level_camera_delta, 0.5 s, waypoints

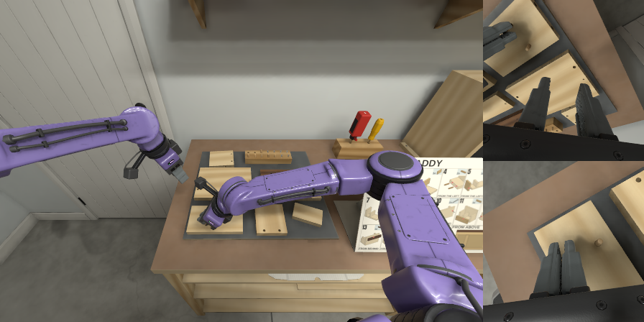R -121 551 324, -54 82 19, 34 0 94, 6. L -193 437 407, 18 97 18, -71 0 70, 34. Base. Head -15 43. Camera 619, 0 68 73, 100 0 0

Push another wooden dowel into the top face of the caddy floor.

R500515501500500500494 L500500500500500500500 B500500500
